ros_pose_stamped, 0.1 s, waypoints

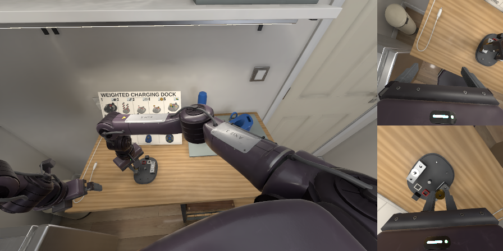R 497 87 50, 0 0 -100, -47 88 0, 23. L 412 270 135, 24 0 -97, 0 -100 0, 110. Base. Camera 129 -28 673, 61 -27 -75, -40 -92 0
right_pose: {position: {x: 0.4968, y: 0.0874, z: 0.0503}, orientation: {x: -0.241, y: 0.970, z: -0.002, w: 0.002}}
right_gripper: {position: 0.0233}
left_pose: {position: {x: 0.4125, y: 0.2697, z: 0.1351}, orientation: {x: 0.992, y: 0.000, z: 0.123, w: 0.001}}
left_gripper: {position: 0.1100}
base: {forward: 0.0000, left: 0.0000, turn_left: 0.000}

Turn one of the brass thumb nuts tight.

right_pose: {position: {x: 0.4968, y: 0.0864, z: 0.0510}, orientation: {x: -0.113, y: 0.994, z: -0.002, w: 0.001}}
right_gripper: {position: 0.0333}
left_pose: {position: {x: 0.4124, y: 0.2696, z: 0.1351}, orientation: {x: 0.992, y: 0.000, z: 0.123, w: 0.000}}
base: {forward: 0.0006, left: -0.0004, turn_left: 0.000}
